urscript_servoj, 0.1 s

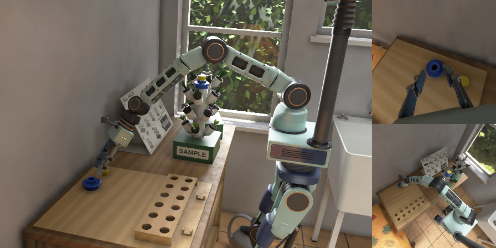R joints -17 59 2 76 38 16 -55, 723 287 97, 45 35 -82, 61 -79 0, 53. Torso joints 438. Base. Camera 128 1473 790, 20 -91 -36, -97 -23 5
servoj([-0.2952, 1.0327, 0.0414, 1.3205, 0.6650, 0.2712, -0.9528])
rq_move(156)
set_torso([0.438])
set_base([0.000, 0.000, 0.0000])

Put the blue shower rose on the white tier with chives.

servoj([-0.3105, 1.1053, 0.0300, 1.2371, 0.6597, 0.2779, -0.9347])
set_base([0.000, 0.000, 0.0001])
